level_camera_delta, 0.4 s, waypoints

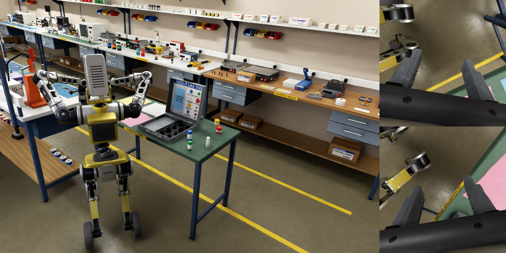R -575 836 1949, 0 100 1, -10 -1 99, 60. L -759 837 1930, 0 100 0, -10 0 99, 60. Base. Camera 1019, 2 44 90, 100 -5 0

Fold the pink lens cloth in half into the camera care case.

R500500501500500500500 L500500500500500500500 B608500500
